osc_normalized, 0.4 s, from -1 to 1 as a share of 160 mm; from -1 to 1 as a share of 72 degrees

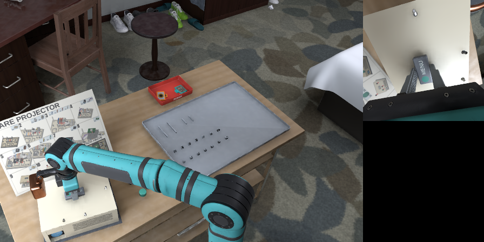R 646 108 112, -1 0 -100, -82 57 1, 31. Camera -11 498 1216, 35 -60 -72, -83 -55 6

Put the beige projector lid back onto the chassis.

[-0.003, 0.001, -0.006, 0.000, 0.000, 0.000, 0.12]
